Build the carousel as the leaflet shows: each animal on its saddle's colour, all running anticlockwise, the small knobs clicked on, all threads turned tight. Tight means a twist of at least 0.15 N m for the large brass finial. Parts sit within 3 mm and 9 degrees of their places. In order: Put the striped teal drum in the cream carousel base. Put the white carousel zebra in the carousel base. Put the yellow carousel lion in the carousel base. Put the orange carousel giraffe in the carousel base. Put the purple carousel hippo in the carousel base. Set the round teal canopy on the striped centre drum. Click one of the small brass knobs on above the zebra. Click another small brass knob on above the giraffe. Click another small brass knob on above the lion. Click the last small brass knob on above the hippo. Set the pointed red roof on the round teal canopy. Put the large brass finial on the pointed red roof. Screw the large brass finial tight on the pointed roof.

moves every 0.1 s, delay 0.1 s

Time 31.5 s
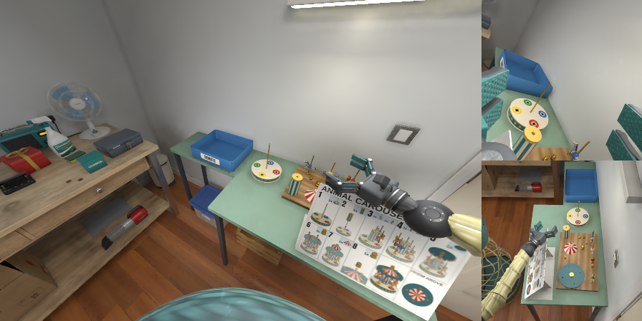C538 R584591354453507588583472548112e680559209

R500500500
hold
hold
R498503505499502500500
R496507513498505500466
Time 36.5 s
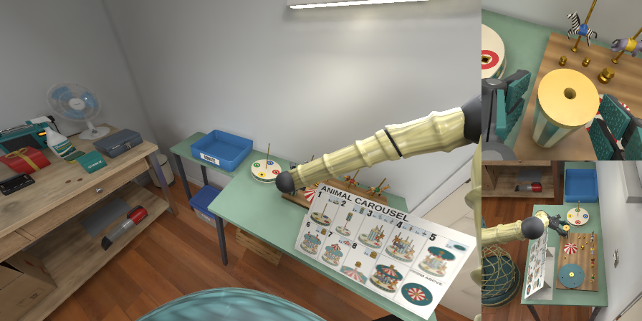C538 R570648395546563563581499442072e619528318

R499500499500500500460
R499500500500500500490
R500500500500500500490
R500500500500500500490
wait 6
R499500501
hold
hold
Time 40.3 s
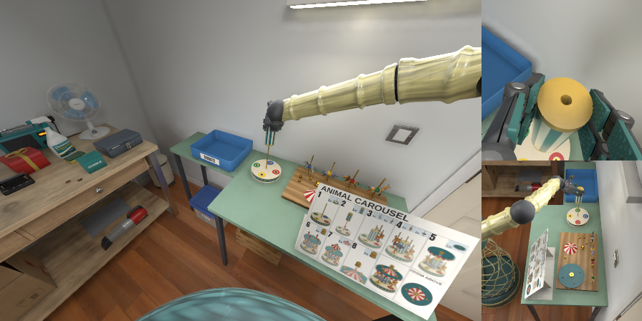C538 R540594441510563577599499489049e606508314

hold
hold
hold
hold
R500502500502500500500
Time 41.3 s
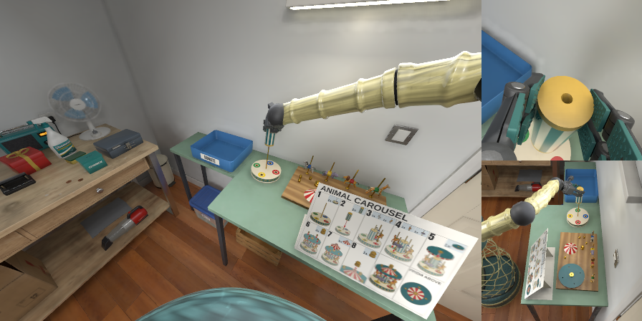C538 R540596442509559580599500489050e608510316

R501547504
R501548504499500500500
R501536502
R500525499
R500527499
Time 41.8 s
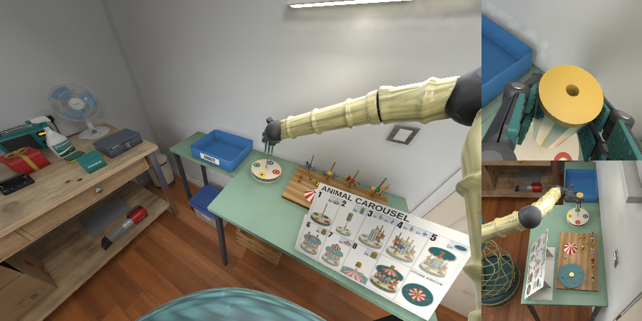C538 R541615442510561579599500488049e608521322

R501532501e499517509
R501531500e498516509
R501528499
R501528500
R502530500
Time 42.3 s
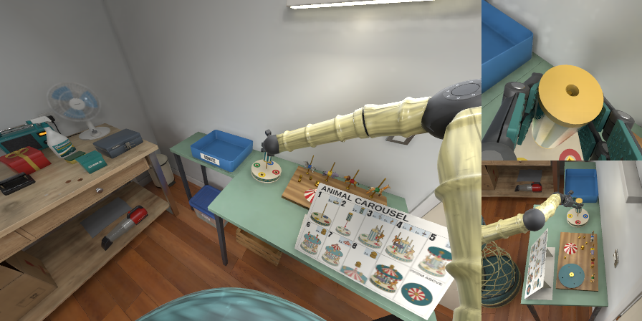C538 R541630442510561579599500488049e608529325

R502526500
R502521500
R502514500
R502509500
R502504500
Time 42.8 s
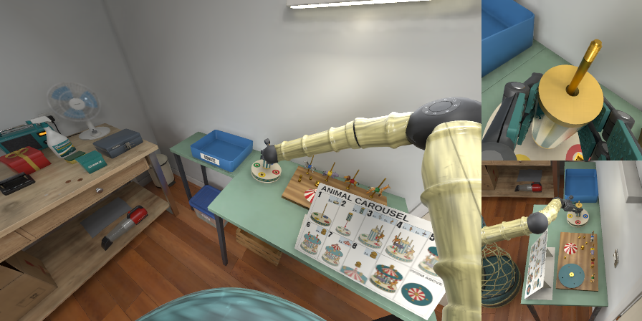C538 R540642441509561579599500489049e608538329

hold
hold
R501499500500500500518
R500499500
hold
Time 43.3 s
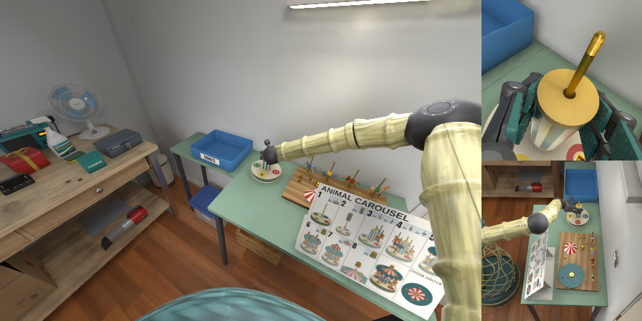C538 R541643442509561579599500489061e608539329

hold
R498500500
R498500500
hold
hold
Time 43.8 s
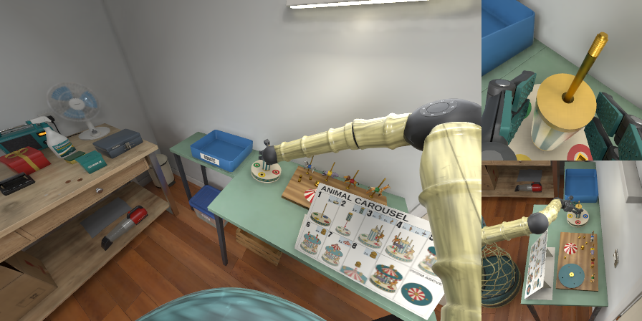C538 R540643442509561579599500489068e607539329

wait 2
R499494493
R498488484
R499480475500499500500
R502475469500498500462
R515475470499495500500
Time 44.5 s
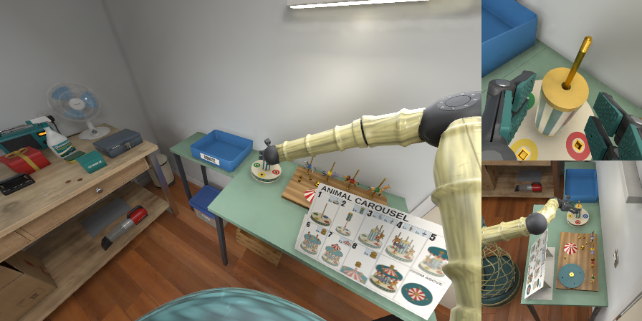C538 R540635432508561579599500490067e612532324

R530479476499493500500e534477468
R542486485499492500500
R549491491499492500500
R551493495499492500500
R553493496499493499500
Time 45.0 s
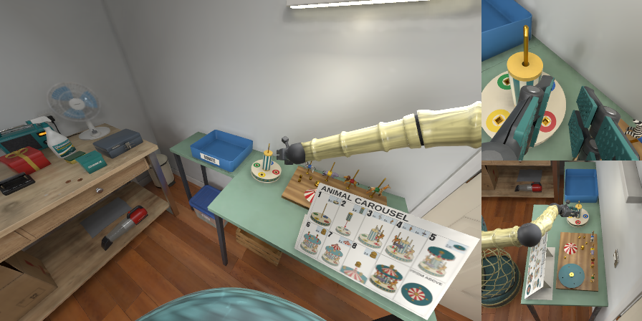C538 R559628424498562579600500502030e628525310

R552493496499493499500
R551493496499493500500
R551494495498493500500
R552494496499493500500e511483474
R551495498499493500500e506483479
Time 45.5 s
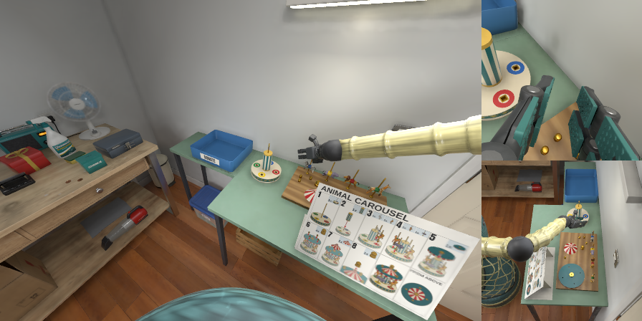C538 R586625421488563577599500516030e642521293

R548498500499493499500e501484486
R539504507499493499500e495490498
R527510514499494499500
R513514517
R502512514500499500500
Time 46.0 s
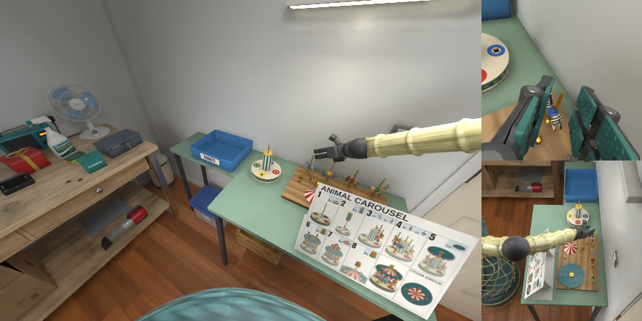C538 R607627424479564574596499528030e643516288

R497506508
R499502502500500500500
hold
R498499500
hold
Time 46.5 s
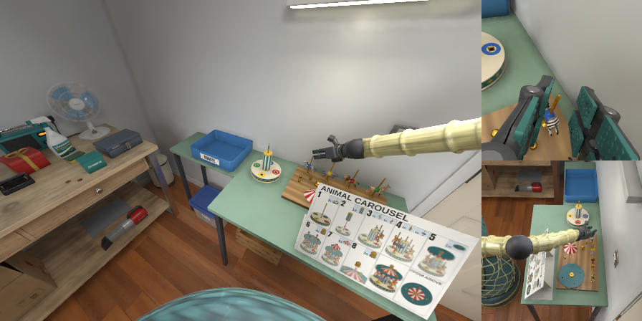C538 R607629427478564573596500529030e642519292

hold
R497505505
R495510511
R494514515
R495514516
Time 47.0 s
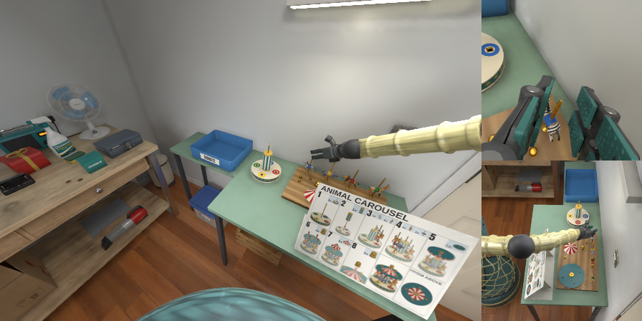C538 R606632430478565573596500529030e641521295

R496511512
R497507507
R498503503
hold
R499499501
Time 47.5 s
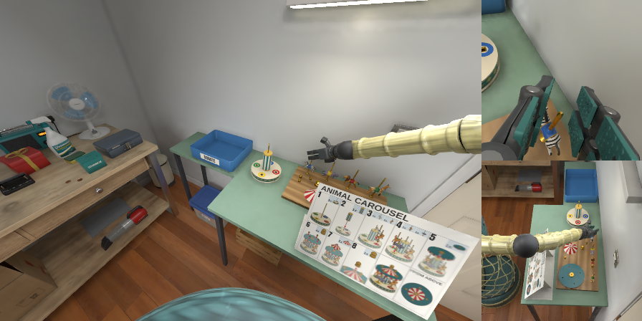C538 R604637435478564573596500529030e639526300

R499499500500500500470
hold
hold
hold
hold
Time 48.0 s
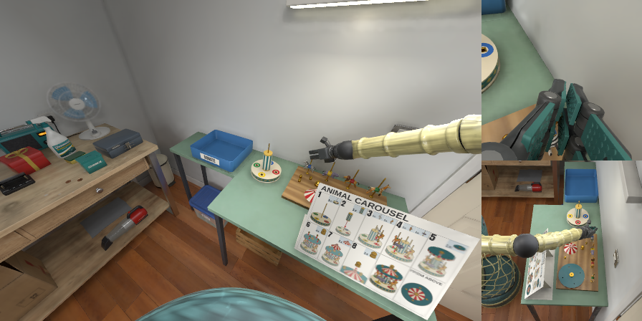C538 R604637435478564573596500529004e639526300

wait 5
R499493500
R499487500
R498479500
R494475501
R483472505
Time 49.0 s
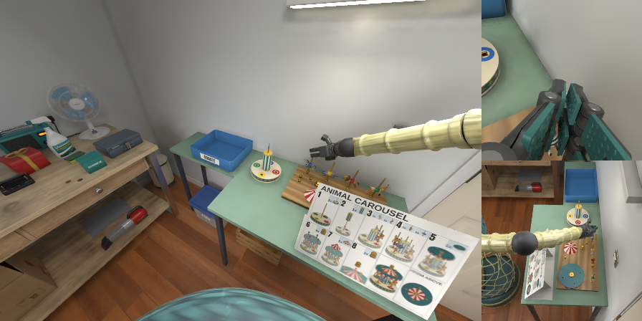C538 R604632435478564573596499529004e637521299

R471472510
R460480515500499499500
R453488517
R451494518500499500500
R452495518
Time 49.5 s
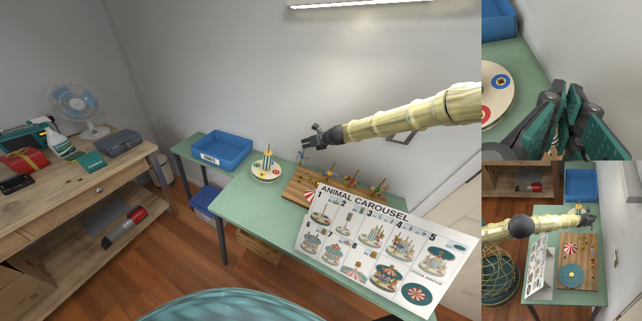C538 R586620442478565573596499530004e618510308

R451494518500499500500
R450495518
R450496518501499500500
R452500517
R460508515500499500500
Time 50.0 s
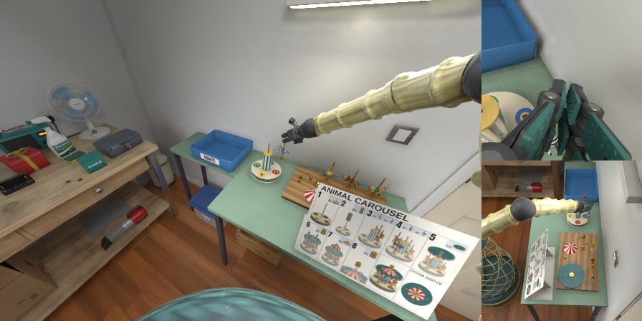C538 R560618453477564573595499531004e598509319

R469517511500499500500
R483521506
R495520502
R501510500
hold
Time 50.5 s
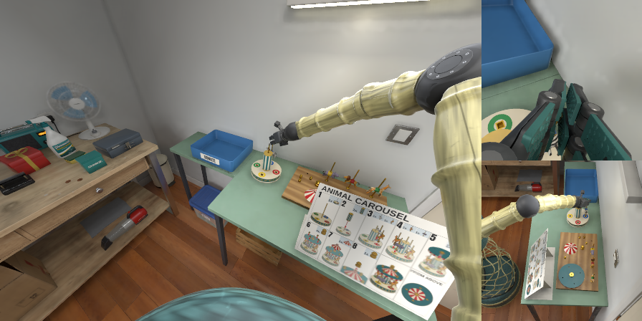C538 R548627457476565573595499532004e596518325

R499499499
hold
R502500500
hold
R501501500
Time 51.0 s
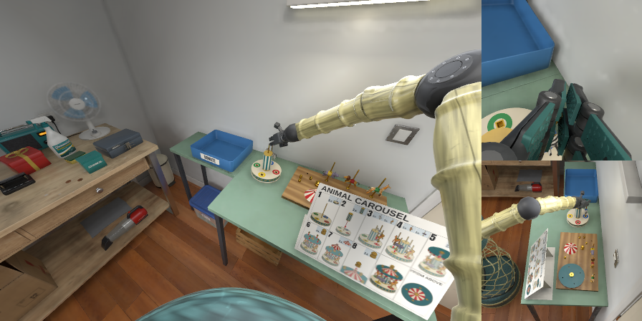C538 R548627457476564573595499532004e597518325

R501503500
R502504500
R502505500
R500505500
R499504500
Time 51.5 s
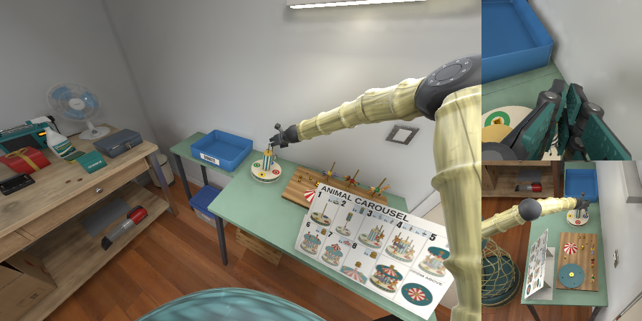C538 R549628457476564573595499532004e598519325

R500504500
R500506500
R500507500
R500505500
R500503500
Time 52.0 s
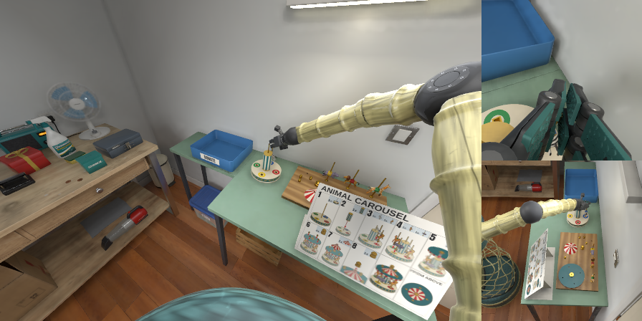C538 R549631457476564573595500532004e600522326

hold
hold
R501500500500500500516
hold
hold
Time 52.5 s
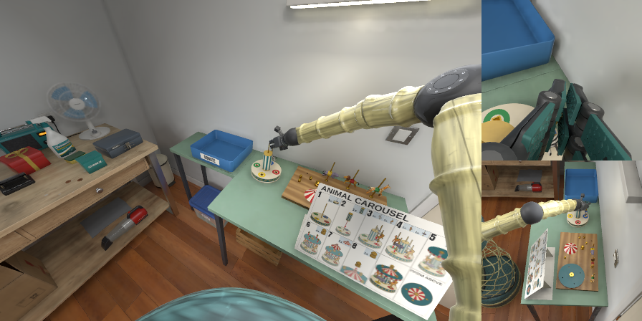C538 R549632457475564573595500532008e601523326

hold
hold
hold
hold
R503494493
R507488485
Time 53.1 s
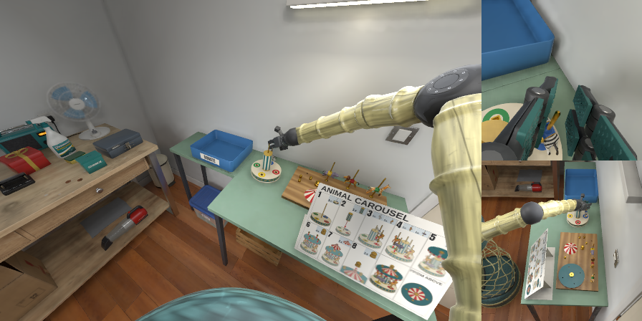C538 R549632457476564573595500532022e601523326

R515484479500499500500
R522485475500497500508
R532488474499496500500
R542493473499497500500
R546495474499497500500
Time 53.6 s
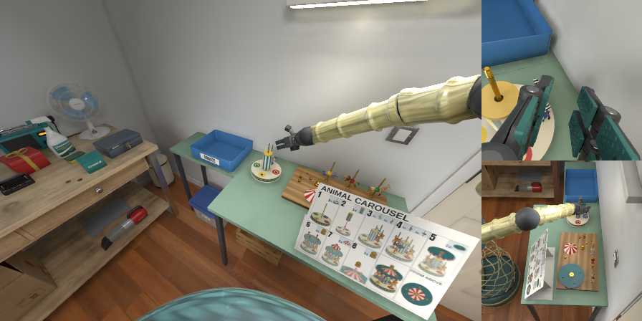C538 R561625444473565572593499535030e612516316

R548497475499497500500
R550498475499497500500
R549499475499497499500
R548498476499497499500
R547499476499497500500
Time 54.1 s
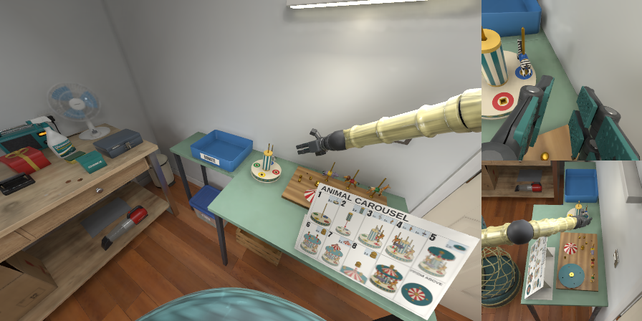C538 R587623430470565570592499540030e628512300

R548499476500497500500e524498473
R549500476500497500500e523499473
R549500476499498500500e519497475
R547500476499498499500
R546500476499497499500
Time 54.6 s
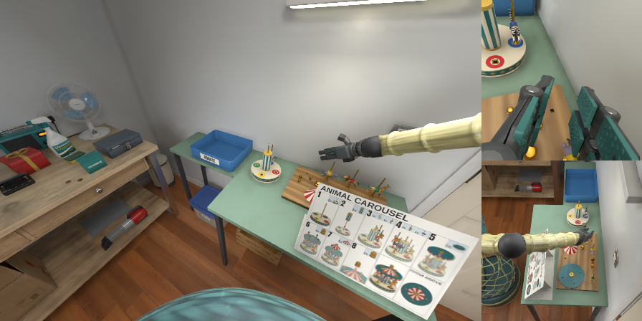C538 R613623417467565568590500544030e640510286

R547501476
R549501476499498500500
R549502476499497500500
R547502476500497499500
R547503478500497499500
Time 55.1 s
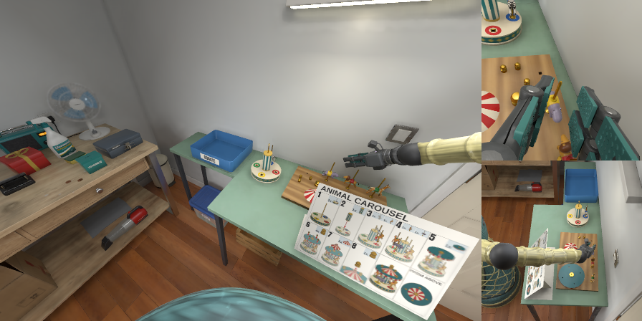C538 R639624403463566565587500549030e649510274

R542506481499497500500
R535508486499497500500
R519510495
R505510503500499499500
R499506505
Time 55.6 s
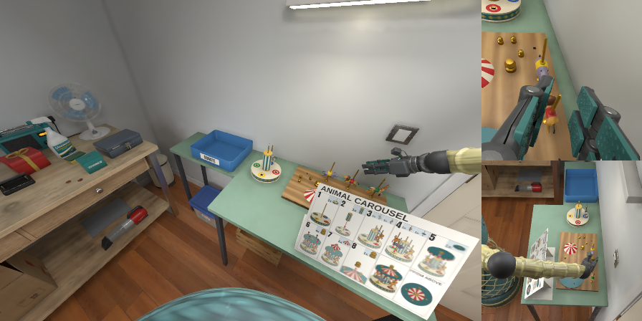C538 R656628396461567563585500553030e654515268

hold
hold
hold
R495504504
R490510510
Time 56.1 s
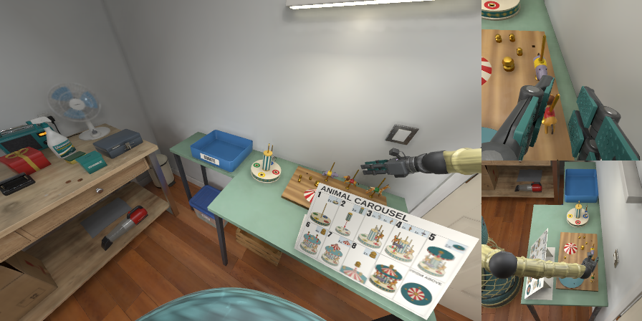C538 R656629397461567563585499553030e654516269

R488514513
R489514513
R492511510
R495506506
R497502503
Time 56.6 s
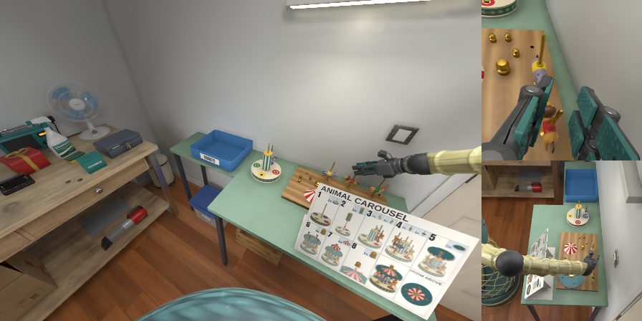C538 R651636403461567563585499553030e654521276

R498500502
hold
R499500500500500500470
hold
hold
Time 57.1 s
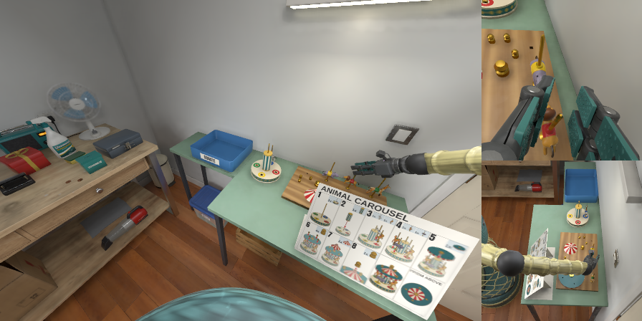C538 R651637404461567563585499553022e654521277

R500499499
hold
hold
R500493500
R499487500
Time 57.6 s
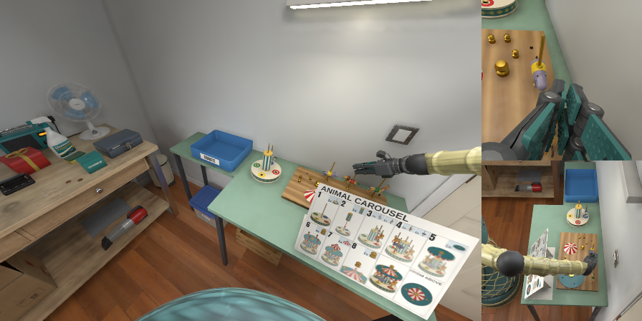C538 R651637404461567563585500553004e654522276

R498479500500501500500e496488494
R498473500500502500500
R497463501500504500500
R494455501500507500500
R488451501500510499500
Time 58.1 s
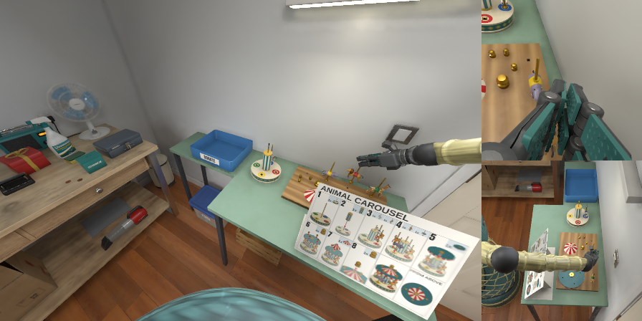C538 R650619404465566566588500547004e649509271

R481451501500512499500
R472459501499515500500
R464470501500517500500
R457484502500518500500
R453496501500518500500
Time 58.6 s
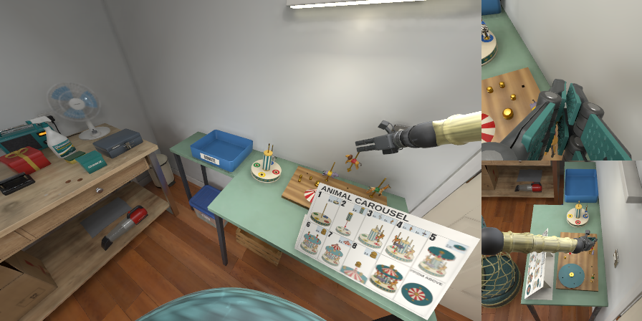C538 R637601405483566573597499524004e637492267

R451504502500518500500
R449508502500518500500
R449509502500518500500e487500520
R449509502500518500500
R448509504500518501500
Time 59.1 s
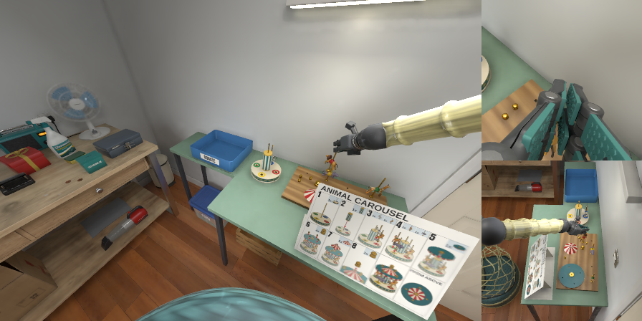C538 R608604406511566574599499487004e627488276

R449510506500518500500
R451510510500518500500e452496542
R450510512500518500500e443497544
R451509517500518500500e441501544
R453509521500518500500e440507543
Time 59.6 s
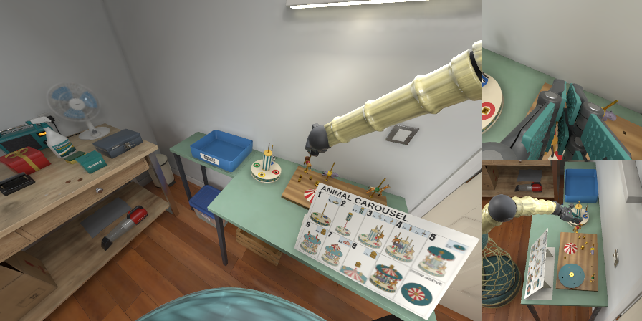C538 R584609411532566567590499457004e608487293

R455511526500518500500
R458511529500517500500
R461513532500517500500
R464516531501517500500
R471522527501515500500
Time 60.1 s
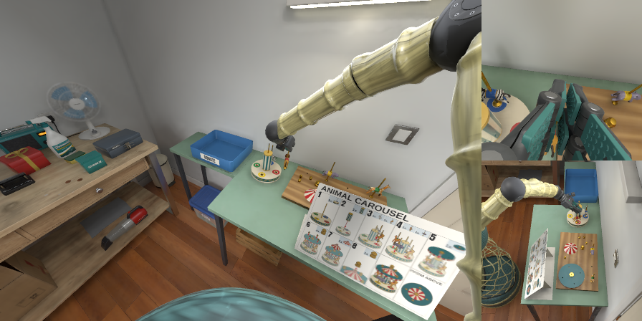C538 R562616427553567553571499430004e579496316

R480524520501513499500
R490522512501509500500
R496516505500505500500
R500508501500502500500
R500503499
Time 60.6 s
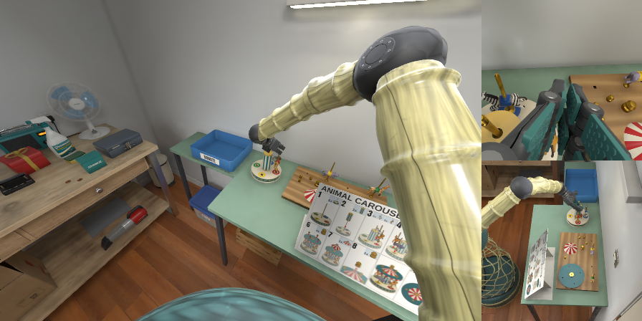C538 R555626435562566542557499418004e565511329

hold
R501499499
hold
R502500500
R502502500500501501500
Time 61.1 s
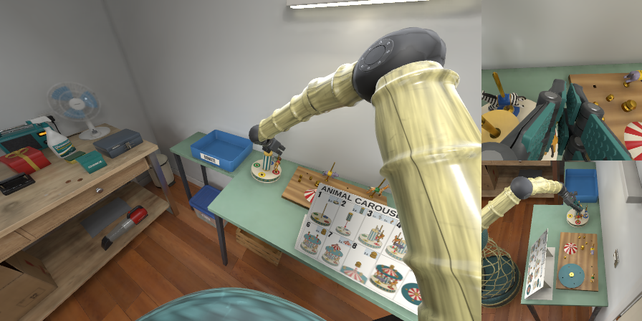C538 R555627434562566542557499418004e565511330

R501504500
R500505500
R500504500
R500504500
R499505500
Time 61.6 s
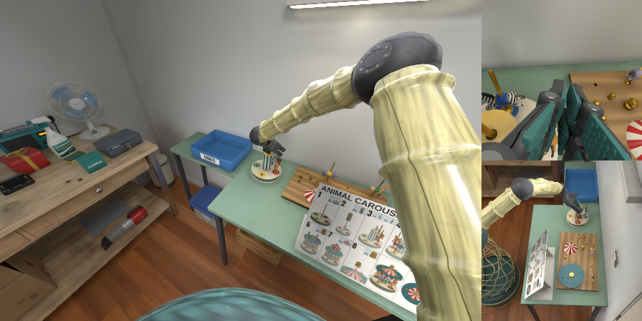C538 R556629434562567542557499417004e566513330

R500505500
R500504500
R500504499
hold
hold
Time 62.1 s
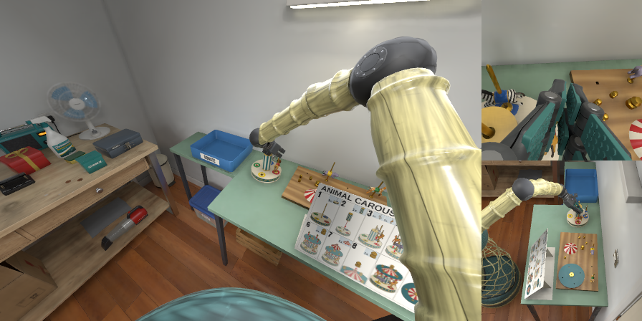C538 R556631434562567542557500418004e565514331

hold
R500500500500500500516
R501499500
hold
hold
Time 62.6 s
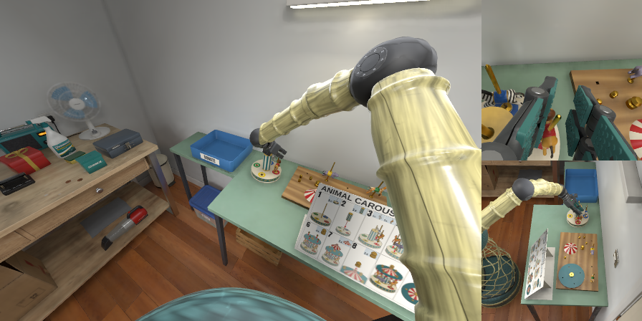C538 R556631434562567542557500418022e566514331

hold
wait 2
R495493495
R490487491500499500500
R488482488500495500500
R492481486500491500508
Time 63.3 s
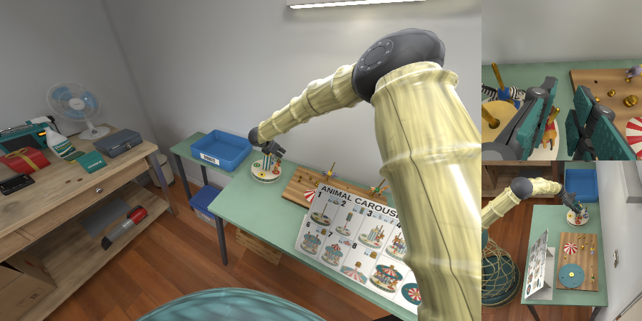C538 R553627431560567544559500419022e566509328

R508484482500486500500e516471479
R524487479500483500500
R537491478500483500500
R544495478500484500500
R549498480500485500500
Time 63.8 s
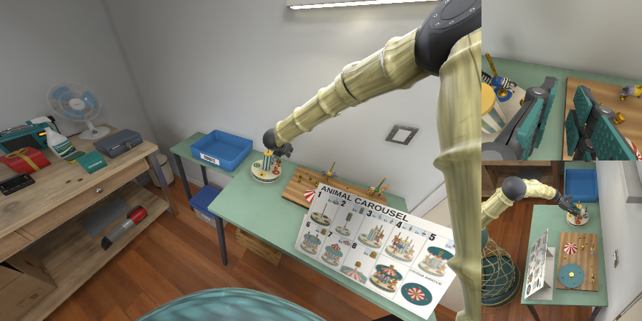C538 R563621422547566558578499437023e576497318

R549499480500486500500
R549499481500487500500
R551500481500487500500e555498467
R551500481500487500500
R550500481500487500500
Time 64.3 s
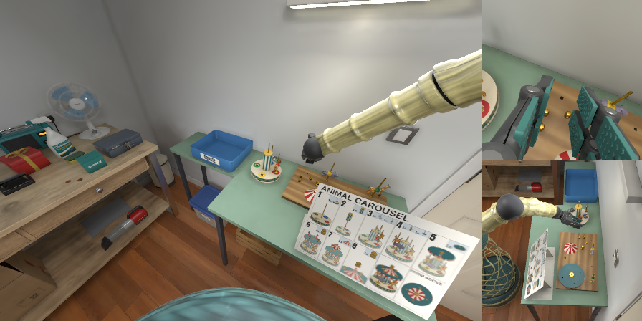C538 R592621410529566569592499462030e611493298

R550499481500487500500
R551500481500487500500
R550500481500487500500
R549500481500487500500e543511456
R549500481500487500500e537511458
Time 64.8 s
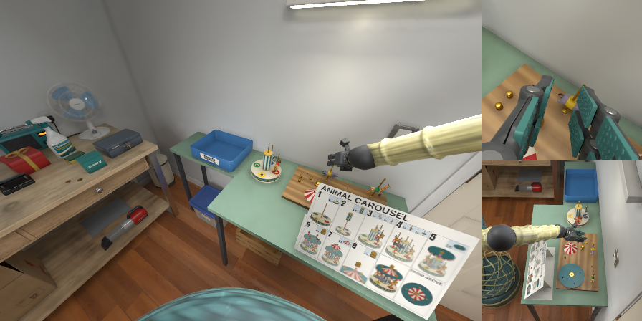C538 R616621400513566574599500483030e635498279

R549500482500487500500
R549499481500488500500
R550500481500488500500
R548500481500487500500
R549500482500487500500
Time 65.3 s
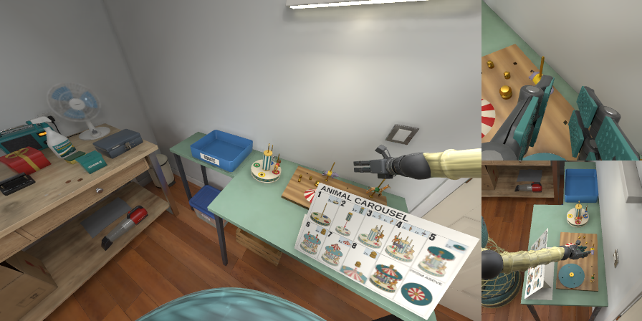C538 R645621388493566575600500510030e655506253

R549500482500488500500
R550501482500488500500
R550502483500486500500e518522479
R548505485500485500500
R540510492500486500500
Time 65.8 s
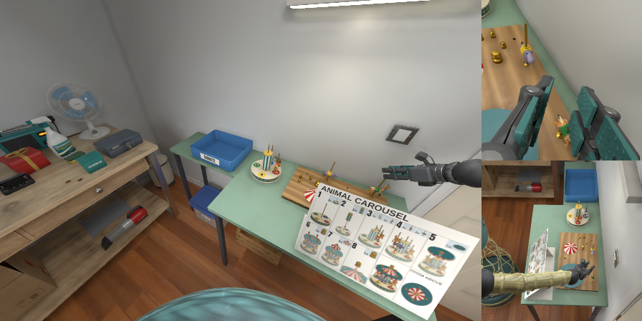C538 R670622379476566571595500532030e663514242

R529513500500486499500
R513514506500490499500
R499512509500495500500
R495506506501498500500
hold
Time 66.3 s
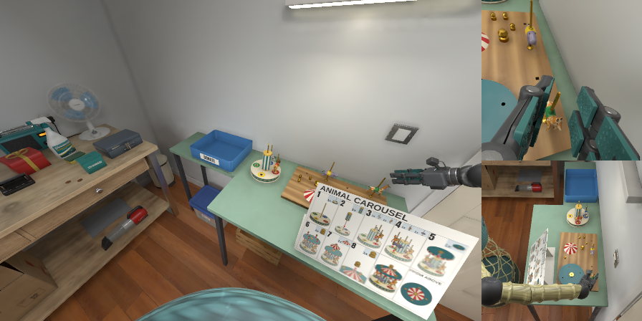C538 R679629380463566566587500549030e667526245

R498498500
R498499501
R499501502
R497506506
R492510510
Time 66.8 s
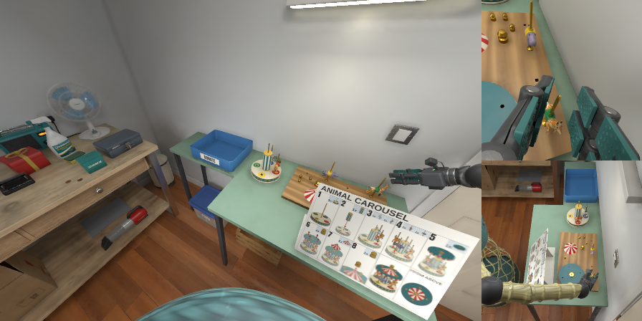C538 R679629381463565566587499549030e668527245

R489513514499499500500
R490513515
R492511512
R495508507
R497503503
